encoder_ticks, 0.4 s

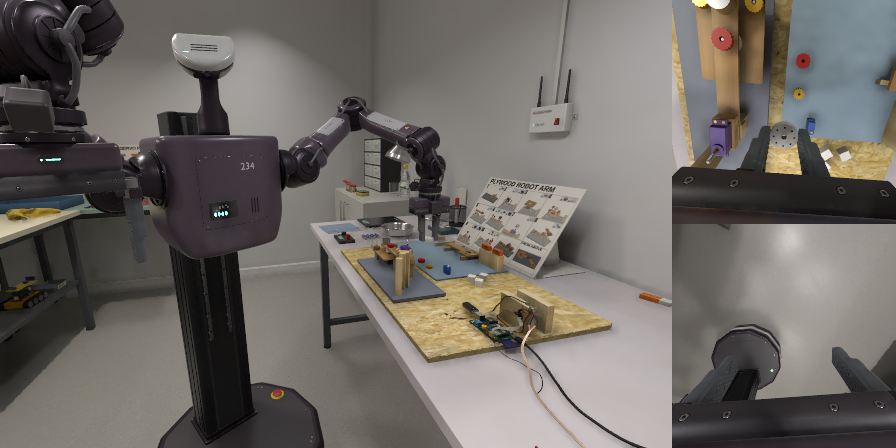R joints -12 139 27 106 -81 48 128, 425 -323 298, 0 0 -100, 0 -100 0, 110. L joints 15 125 -30 113 -65 25 75, 326 513 135, 0 1 -100, 50 87 1, 31. Torso joints 589. Base. Camera 847 -339 410, -72 66 -23, 68 73 -3
1910,3634,2351,3254,1131,2592,3501,110,2215,3465,1705,3329,1311,2337,2903,31,589,0,0,2048

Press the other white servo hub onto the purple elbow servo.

1909,3634,2352,3253,1132,2592,3501,110,2276,3485,1788,3476,1255,2363,3039,0,589,0,0,2048
